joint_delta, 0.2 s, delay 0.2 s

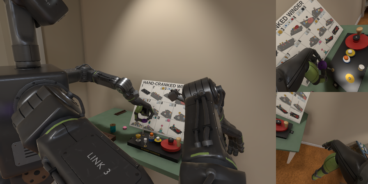R joints 41 76 -29 125 64 -79 42, 433 -332 967, -1 0 -100, 100 1 -1, 96, tips 15 -12 123, 21 106 124, 4 106 125, -13 107 122, -28 104 102. L joints 88 44 -97 113 53 -66 74, 500 120 888, -4 -7 -100, -99 10 3, 17, tips 17 -24 107, 17 -68 108, 6 -45 64, -10 -43 57, -22 -42 52. Torso joints 377. Base. Camera 17 -589 1264, 52 82 -24, 85 -53 -1

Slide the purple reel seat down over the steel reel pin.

Rt500500500i500500500r500500500l500500500 L488507503510490513513485t500498498i501504498m500500500r500500500l500500500 B500500500
